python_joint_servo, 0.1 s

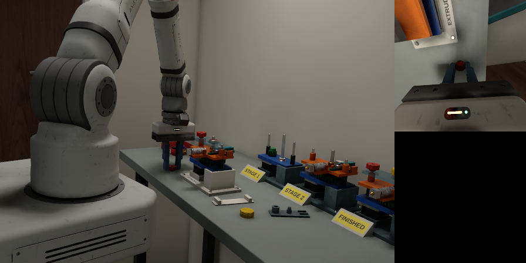R joints -33 38 116 0 27 138, 457 255 17, -1 0 -100, -96 27 1, 24. Torso joints 471. Base. Camera -233 -660 349, 63 75 -20, 77 -64 5
arm.servo_j([-0.570, 0.658, 2.021, 0.004, 0.470, 2.407])
arm.gripper.move(0.024)
torso.move(0.471)
base.move(0.000, 0.000, 0.000)

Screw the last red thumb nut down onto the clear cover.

arm.servo_j([-0.569, 0.641, 2.023, 0.004, 0.485, 2.407])
arm.gripper.move(0.000)
